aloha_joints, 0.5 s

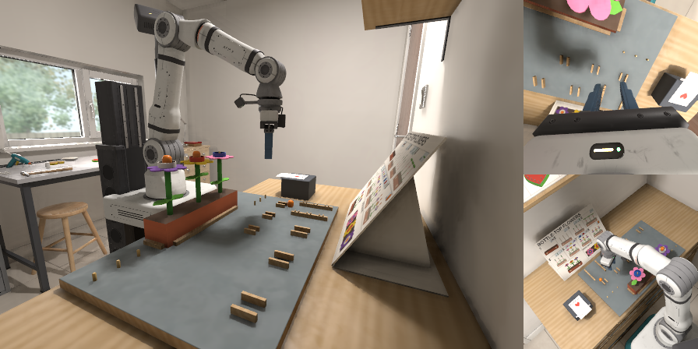R joints 2 7 112 0 62 -23, 486 -18 193, 0 -1 -100, -35 94 0, 34. Torso joints 397. Camera 748 -665 281, -39 90 -21, 91 40 2
[0.039, 0.114, 1.955, -0.006, 1.074, -0.395, 0.31, 0.397]

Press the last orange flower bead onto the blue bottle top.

[-0.087, 0.317, 1.899, 0.006, 0.919, -0.186, 0.31, 0.397]
